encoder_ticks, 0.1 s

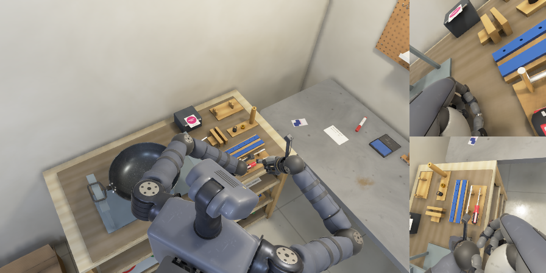R joints 60 36 -59 112 65 -73 123, 516 0 303, -10 87 -49, 67 -31 -67, 4, tips 17 33 106, 18 60 108, 6 43 74, -10 40 66, -21 39 60. L joints 73 14 -119 71 58 -82 143, 558 166 13, 0 0 -100, -34 -94 0, 0, tips 18 -36 106, 19 -55 108, 7 -44 67, -10 -41 60, -22 -41 55. Torso joints 775. Base. Camera -307 -163 1478, 55 28 -78, 47 -88 2
2730,2453,1377,3318,2791,1219,3444,4,17,33,106,18,60,108,6,43,74,-10,40,66,-21,39,60,2883,2203,690,2851,2703,1113,3679,0,18,-36,106,19,-55,108,7,-44,67,-10,-41,60,-22,-41,55,775,0,0,2048

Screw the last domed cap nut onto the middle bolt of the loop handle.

2731,2453,1377,3317,2791,1219,3444,4,17,33,106,18,60,108,6,43,74,-10,40,65,-21,40,59,2882,2203,690,2851,2703,1113,3678,0,18,-38,106,19,-53,107,7,-44,68,-10,-41,61,-21,-40,55,775,0,0,2048
